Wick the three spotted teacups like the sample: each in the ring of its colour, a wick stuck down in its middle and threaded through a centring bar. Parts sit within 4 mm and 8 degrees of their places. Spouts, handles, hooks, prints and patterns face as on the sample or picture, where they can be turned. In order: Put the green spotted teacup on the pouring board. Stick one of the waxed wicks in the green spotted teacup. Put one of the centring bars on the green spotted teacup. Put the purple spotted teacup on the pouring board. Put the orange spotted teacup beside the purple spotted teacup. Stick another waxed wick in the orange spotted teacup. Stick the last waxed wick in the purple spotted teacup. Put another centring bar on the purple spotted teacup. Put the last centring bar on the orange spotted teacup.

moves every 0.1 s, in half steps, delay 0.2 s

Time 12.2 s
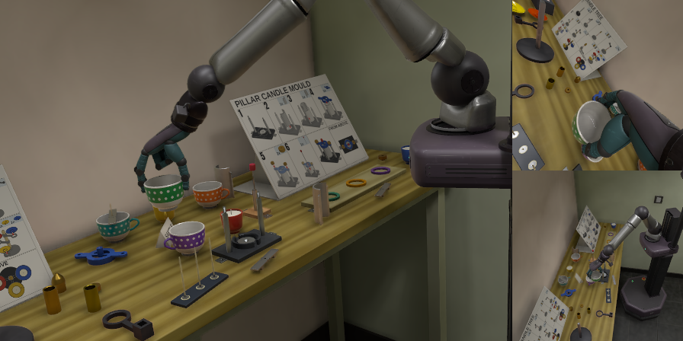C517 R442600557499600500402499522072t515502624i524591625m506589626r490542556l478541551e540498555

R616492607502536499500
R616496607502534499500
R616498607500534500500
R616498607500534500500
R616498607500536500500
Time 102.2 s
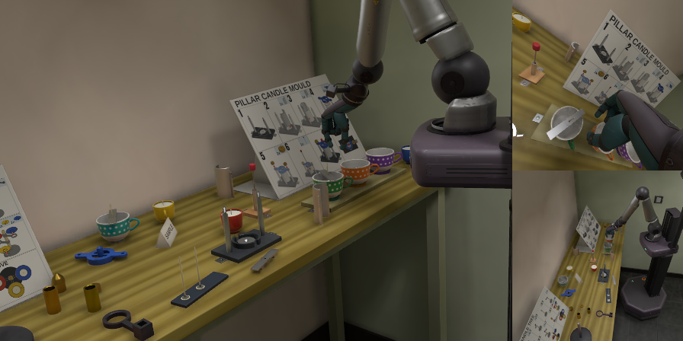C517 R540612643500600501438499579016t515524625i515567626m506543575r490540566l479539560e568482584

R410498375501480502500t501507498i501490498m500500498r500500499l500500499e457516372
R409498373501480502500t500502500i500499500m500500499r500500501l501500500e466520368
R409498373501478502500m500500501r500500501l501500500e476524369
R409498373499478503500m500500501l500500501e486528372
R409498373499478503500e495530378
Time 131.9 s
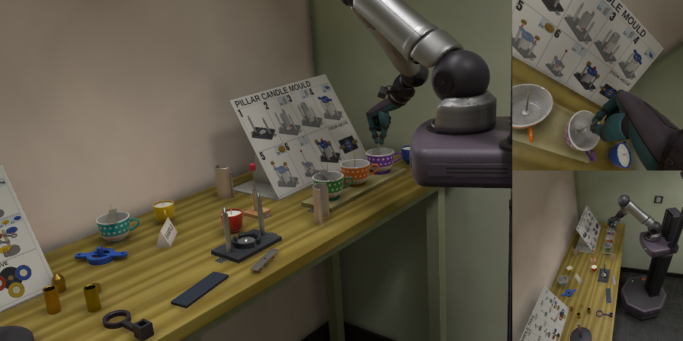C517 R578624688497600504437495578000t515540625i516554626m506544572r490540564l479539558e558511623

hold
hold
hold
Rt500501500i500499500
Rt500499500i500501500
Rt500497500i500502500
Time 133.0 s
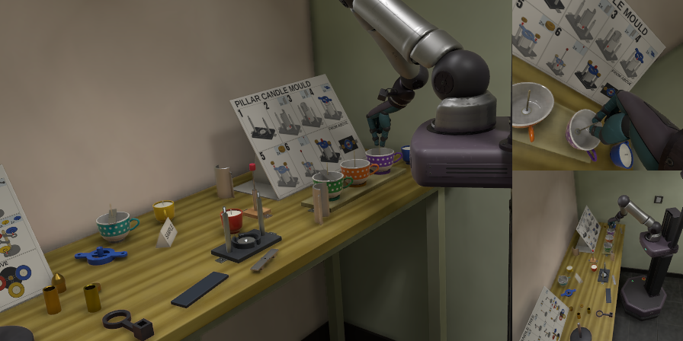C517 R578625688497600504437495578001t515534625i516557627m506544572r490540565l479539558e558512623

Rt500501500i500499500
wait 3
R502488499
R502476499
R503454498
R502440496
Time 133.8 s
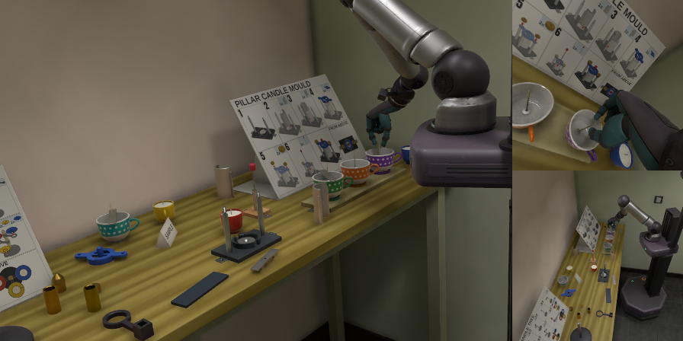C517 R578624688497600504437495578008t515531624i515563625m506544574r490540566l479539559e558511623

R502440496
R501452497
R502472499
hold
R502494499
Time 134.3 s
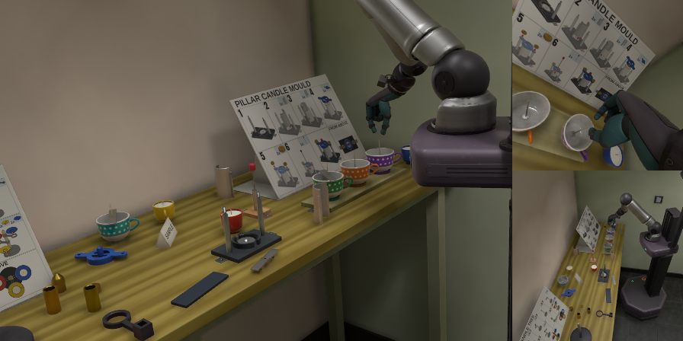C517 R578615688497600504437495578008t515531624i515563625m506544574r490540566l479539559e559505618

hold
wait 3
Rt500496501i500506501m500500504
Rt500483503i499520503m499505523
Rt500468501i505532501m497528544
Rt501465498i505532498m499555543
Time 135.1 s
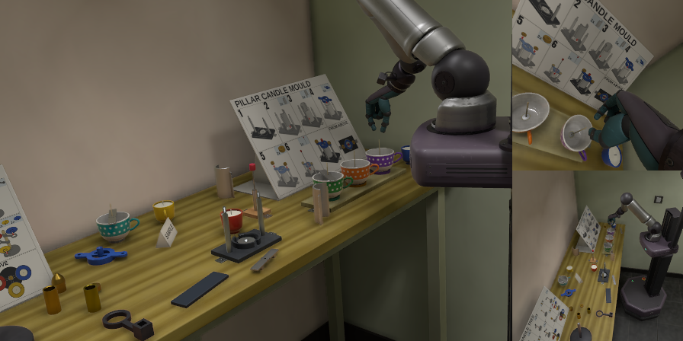C517 R578614688497600504437495578009t515530625i515565626m506543575r490540566l479539559e560504617

Rt501474496i506522496m499550525
Ri505511497m503534505
Rm502515499
Rm502507499
R503496498t500505501i501495500m501493500
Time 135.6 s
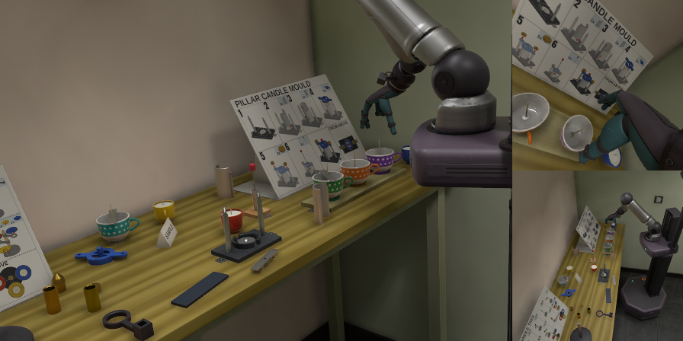C517 R578614688497600504437495578096t515489623i522605624m505600626r490540566l479539559e560504617

R509490499t500511501i501490500m500487500
R518484498500498500500t500515501m500488500
R542482498499492498500t500513500i500495498m500488500
R570484496499484498500t499512500i500493499m500488500e530506526
R600494495498476497500t499513500i500489500m500488500e545518549
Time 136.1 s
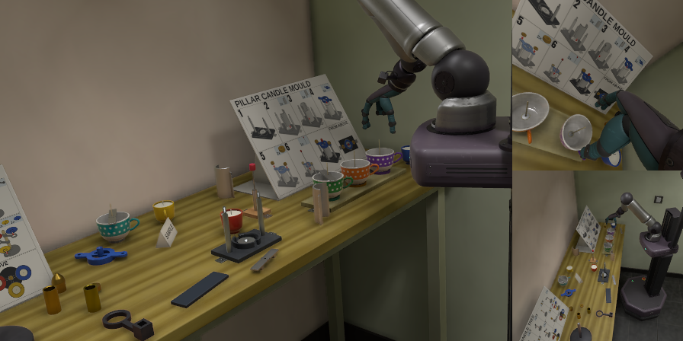C517 R579613688497600504437495577079t516499624i524592626m506594625r490540566l479539559e560503617

R624508493498472497500t500512500i500488500m500488500e560532568
R634530494496470498500t500511500i500488500m500488500
R633552492496468498500t500509500i500488500m500493500
R614576493496468498500t500503500i500495500m500495500
R590590494498470497500t500503500i500496500m500497500
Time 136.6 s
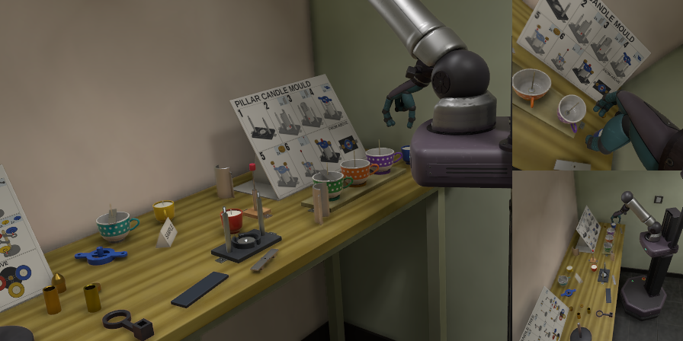C517 R597613687499600502426498568043t515518624i524577626m506575625r490540566l479539559e569507626

R560590496498478497500m500499500e547578562
R535580495499486498500t501511498i499493499m500495499r500500498l500500499
R517562496t501504499i500497499m500498499r499500500l500501500
R509546496t500499500i500501500m500500501l500500501
R503530498m500502501r500500501l500500501
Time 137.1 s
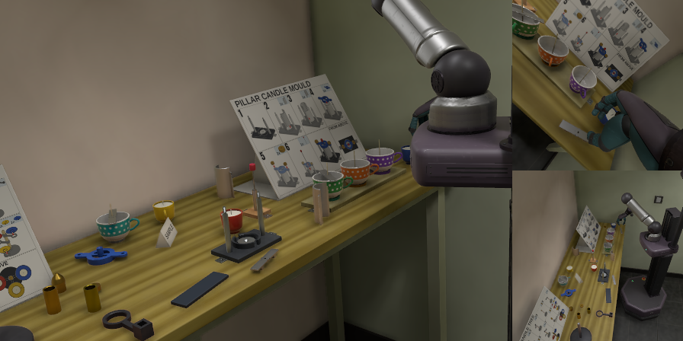C517 R614628687500600500415500553028t515526624i524568625m506569625r490540566l479539559e581521640

R503520498
R502512499
R501508497
hold
hold
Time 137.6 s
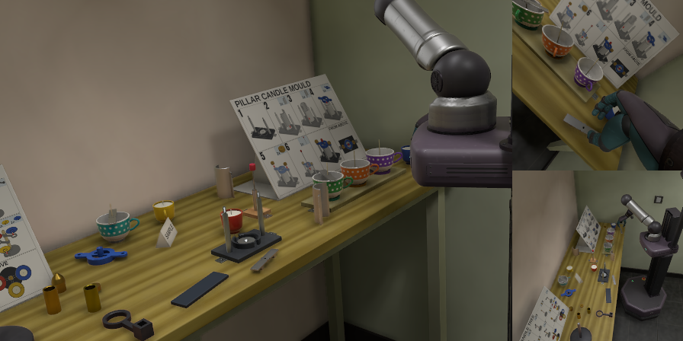C517 R615635686500600500415500552029t515525624i524569625m506569626r490540566l479539560e583526643

hold
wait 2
R502506499
R502516499500498500500
R502534499
R499546498
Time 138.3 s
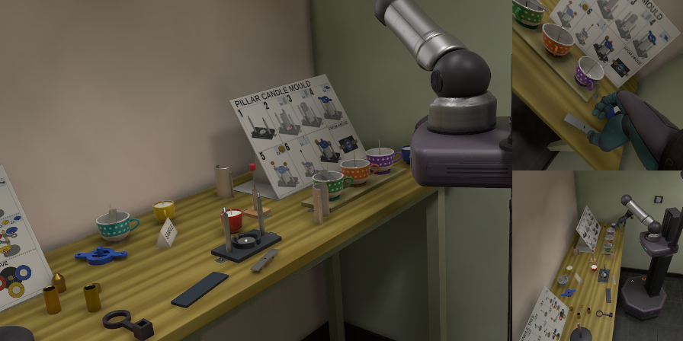C517 R615636686500600500415500552029t515525624i524569625m506569626r490540566l479539560e584526643

R501550497502498499500
R499548498e503538515
R501536497
R501526497
R501516497
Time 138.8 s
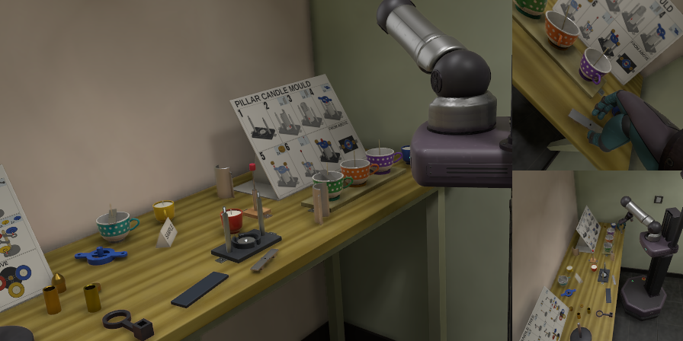C517 R615645686500600500414501551029t515525624i524569625m506569626r490540566l479539560e585531646

R502510499
hold
hold
R499500498
hold
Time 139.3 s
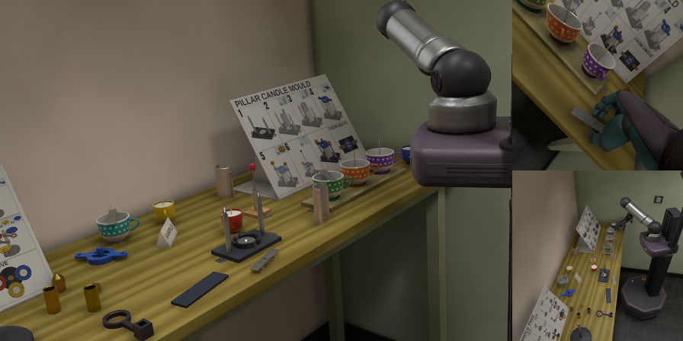C517 R615648686501600500414501551029t515525624i524569625m506569626r490540566l479539560e585535647

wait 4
R499498498
hold
hold
Rt500505500i500495500m500494500
hold
Ri500495500m500494500
Rt500504500i500495500m500494500
Ri500495500m500494500
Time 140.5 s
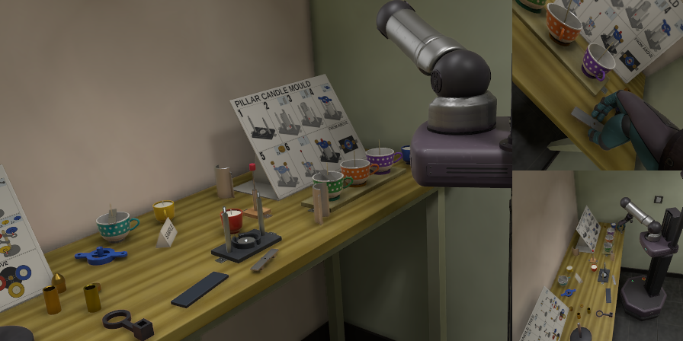C517 R615648686501600500414501551020t515529624i524564625m506564626r490540566l479539560e585535647

Rt500499500i500495500m500499499
R501500497t500504499i500499499m500498498
Rt501511497i499497498m500496498r500501498l500500498
Rt502516496i499495498m500494498r500500497l501500497
Rm499493498r500500497
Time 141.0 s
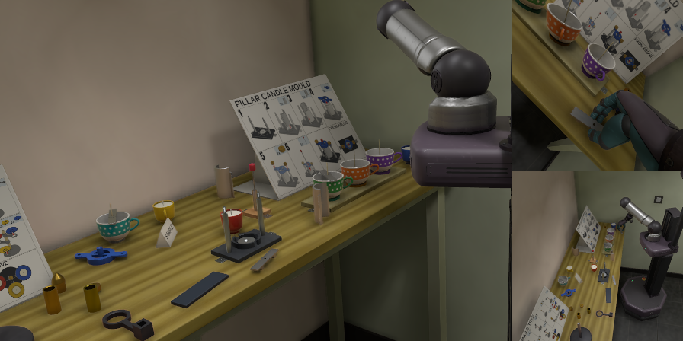C517 R615648686501600500414501551016t515529624i524561625m506560625r490540566l479539560e585535647

Ri499493498m499493497r500500497l501501497
Rt501513496r500500497
Rr500500497l500500498
Rr500500497l500500498
hold
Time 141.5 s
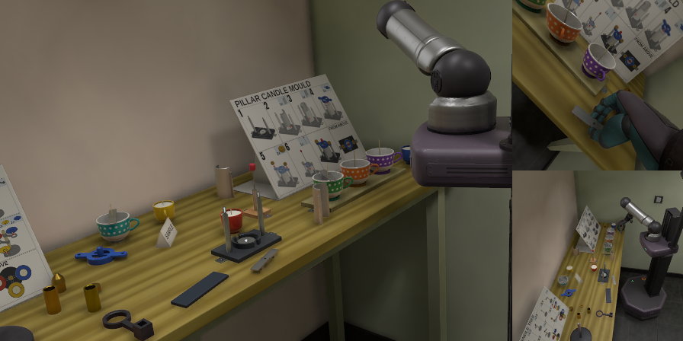C517 R615648686501600500414501551014t515531624i524561625m506560625r490540561l479540555e585535647

Rr500501497l500501498
hold
R501492497
R501482497r499501499l500501499
R499460498
R497436499
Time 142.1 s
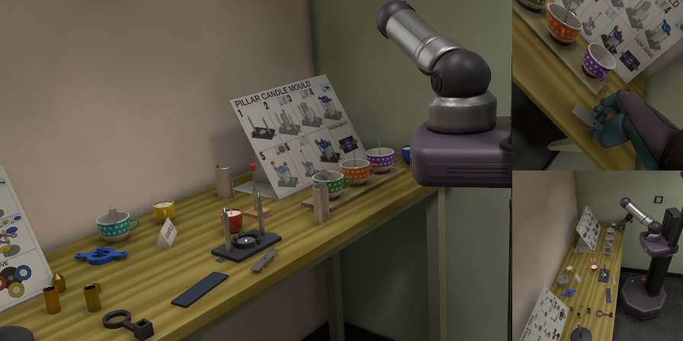C517 R615648686501600500414501551014t515531624i524561625m506559625r490541557l479541552e585535647

R493414497500494500500r500502499l500500499
R486402497500482500500e481444472
R474398498498470501500e477448470
R463402499498458501500e475454471
R451408499498452501500e473458470
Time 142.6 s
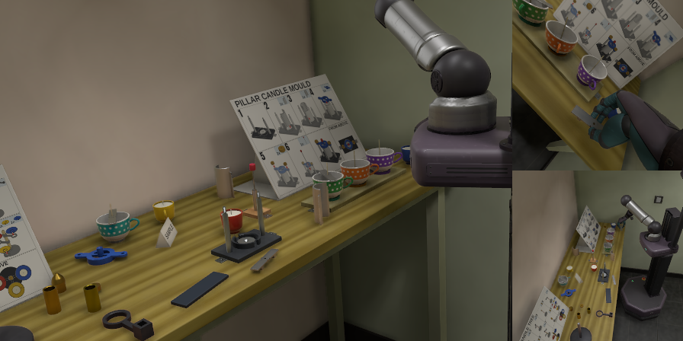C517 R614636686501600500413500549014t515531624i524561625m506559625r490543556l478542551e583526643

R437418499500448500500e468464471
R425430500500448500500e464470471
R413444501500448500500e460478474
R408458500500448500500e458488478
R401472500500448500500
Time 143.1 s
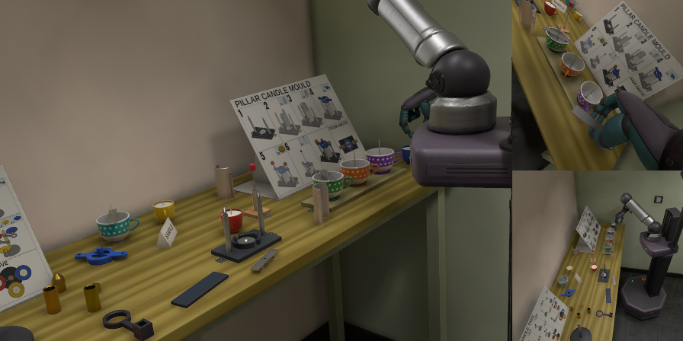C517 R604619687500600500402500520014t515531624i524561625m506559625r490543556l478542551e577518637

R402482499500450500500
R410492499500454500500
R427500499498462501500
R446506498498472501500
R464510498501480502500
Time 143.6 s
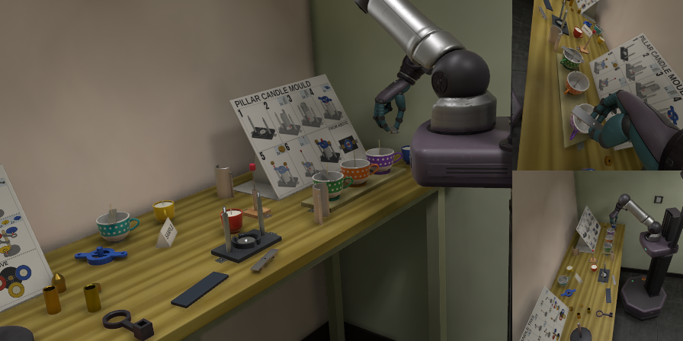C517 R586614687501600500401501486014t515531624i524561625m506559625r490543556l478542551e569517633

R481510496501488502500
R491510497t500513496m500494498
R496508498
hold
hold
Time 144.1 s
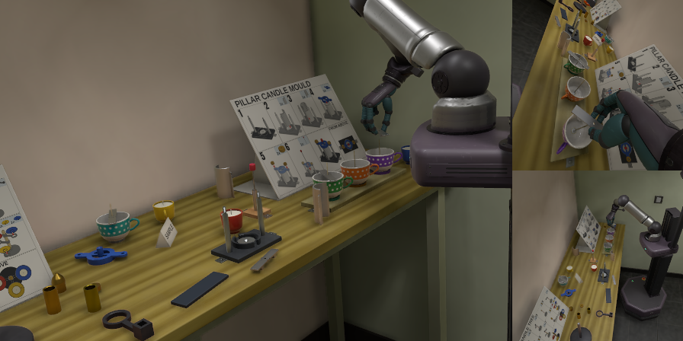C517 R578615688500600500404500472014t515531624i524561625m506560625r490543556l478542551e567518633

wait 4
R503498498
hold
hold
R504504495
R504512495500502500500e494510502
R504518495
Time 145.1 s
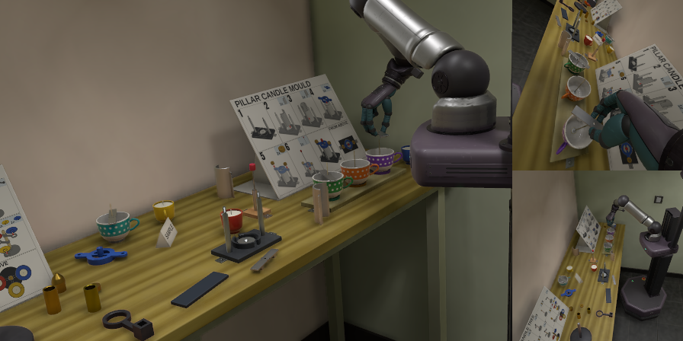C517 R578616688500600500404500472014t515531624i524561625m506560626r490543556l478542551e567519634

R502520496
R502520496
R502520496
R502520496
R501524497
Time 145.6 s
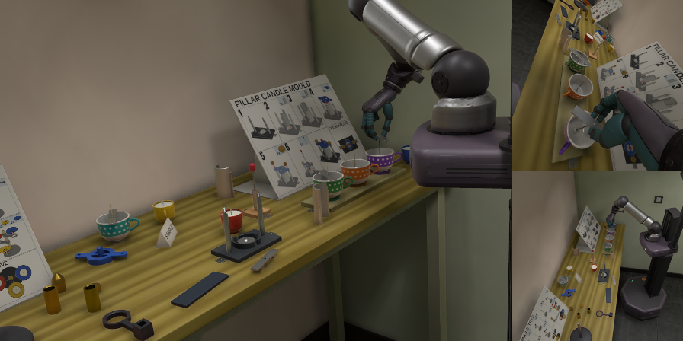C517 R578620687500600500404500473014t515531624i524561625m506560626r490543556l478542551e567521635

R501530497
R502538499
R502538499
R502536499
R501526497
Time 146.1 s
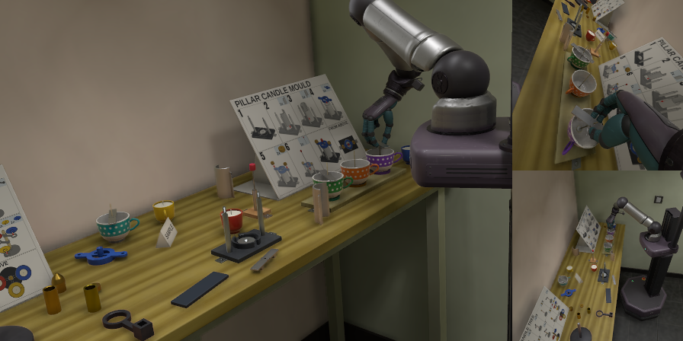C517 R578626687500600500404500473014t515531624i524561625m506560626r490543556l478542551e567524636

R501520497
hold
hold
Rt502513496
hold
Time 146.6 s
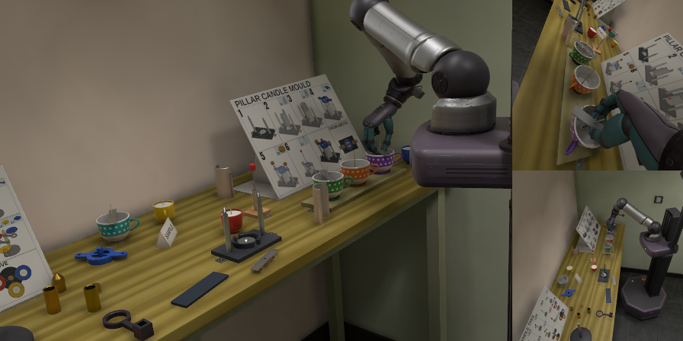C517 R578631688500600500404500473014t515531624i524561625m506560626r490543556l478542551e567527638

hold
Rt501507498i499496499m500496499
Rt499500500i500499500m500499500
Rt500498500i500502500m500502500
Rt500496500i500504500m500505500
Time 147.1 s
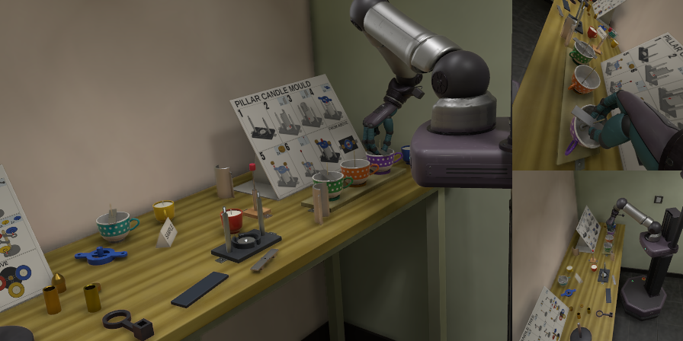C517 R578631688500600500404500473015t515531624i524561625m507560626r490543556l478542551e568527638

Rt500494500i500507500m500510500r500499502l500499501
Rt500496500m500508499r500496504l501498505
Rm500504499r500499505l501499504
Rr500499503l501498504
Rm500499500r500501504l500499504
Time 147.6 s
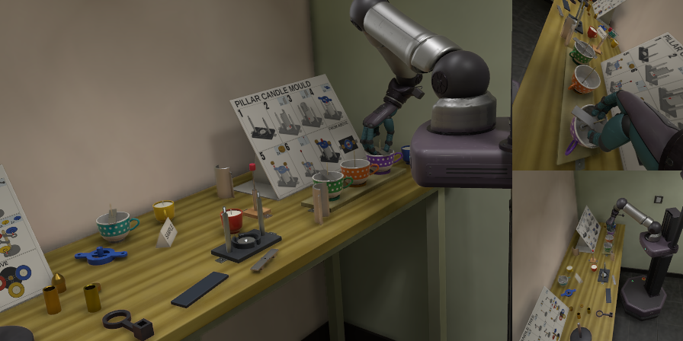C517 R578631688500600500404500473029t515525624i524568625m507570625r490541559l478540554e567527638

Rl500500504
Rr500500503
hold
Rr500499501
Rr500499501
Rr500499501
R501492497r500500501
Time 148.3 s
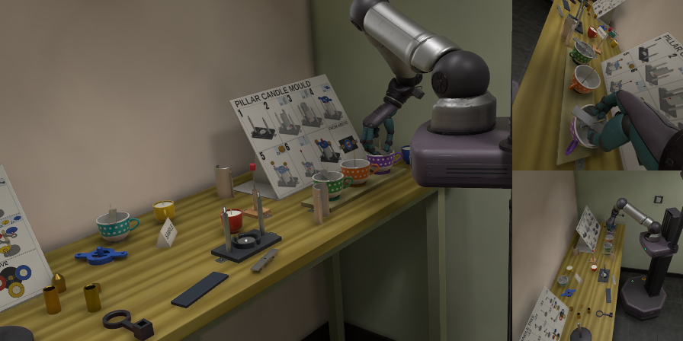C517 R578631688500600500404500473029t515524624i524569625m507569625r490540565l478539559e567527638

R501480497e491494494
R501460497
R501434497
R490418482500504500500
R471414457500508500500
R449428428500512500500e458420424
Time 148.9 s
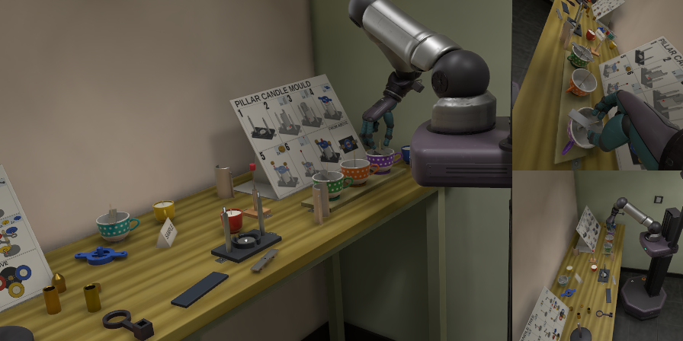C517 R578624688500600500404500473029t515524624i524569625m507569625r490540566l478539559e567525637

R431452402500516500500e448422409
R421474387500518500500e445428402
R415488379500520500500e452432397
R413494375500520500500e458434396
R412496374500520500500e466438393
